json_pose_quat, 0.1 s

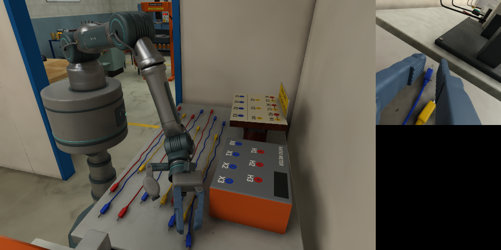R 479 -635 44, 8 -93 -36, -99 -10 5, 23. Base. Camera 503 -1032 532, -2 89 -46, 100 1 -2
{"arm": {"position": [0.479, -0.635, 0.044], "rotation": [0.393, 0.622, -0.542, 0.407], "gripper": 0.023}, "base": [0.000, 0.000, 0.000]}

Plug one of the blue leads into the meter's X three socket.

{"arm": {"position": [0.481, -0.636, 0.039]}}
